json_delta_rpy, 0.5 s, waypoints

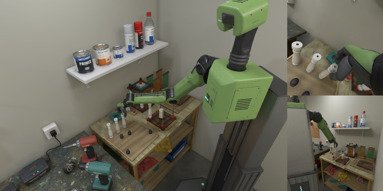R 550 -474 155, 0 -1 -100, 64 -77 1, 41, tips 14 19 124, 24 75 126, 6 75 125, -10 40 66. Base. Camera 454 572 1067, -6 -81 -58, -99 11 -5

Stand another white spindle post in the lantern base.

{"arm": {"position": {"x": -1.0, "y": 0.0, "z": -0.2}, "rotation": {"roll": 0.1, "pitch": 0.0, "yaw": 0.0}, "grip": 0.31, "thumb": {"thumb_x": 1.0, "thumb_y": 5.0, "thumb_z": 0.0}, "index": {"index_x": 0.0, "index_y": -6.9, "index_z": 0.0}, "middle": {"middle_x": 0.0, "middle_y": -5.0, "middle_z": 0.0}, "ring": {"ring_x": 0.0, "ring_y": 0.0, "ring_z": 0.1}}}
